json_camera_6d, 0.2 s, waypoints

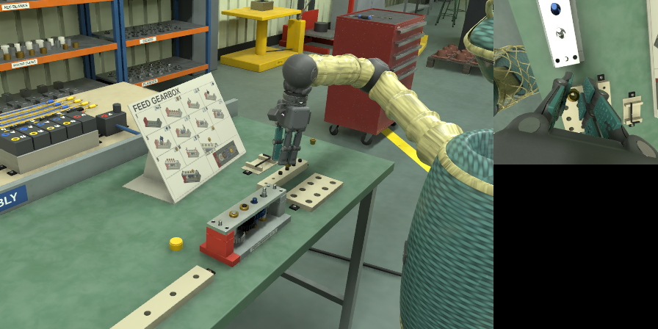R 101 -23 1301, -14 91 39, -45 -41 79, 21. Base. Camera 1527, 4 -90 -44
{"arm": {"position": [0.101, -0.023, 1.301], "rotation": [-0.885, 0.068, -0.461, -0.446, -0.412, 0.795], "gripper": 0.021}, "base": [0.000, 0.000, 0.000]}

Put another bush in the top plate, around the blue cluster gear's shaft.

{"arm": {"position": [0.070, -0.003, 1.259], "rotation": [-0.798, 0.125, -0.589, -0.588, -0.377, 0.716], "gripper": 0.000}, "base": [0.000, 0.000, 0.000]}
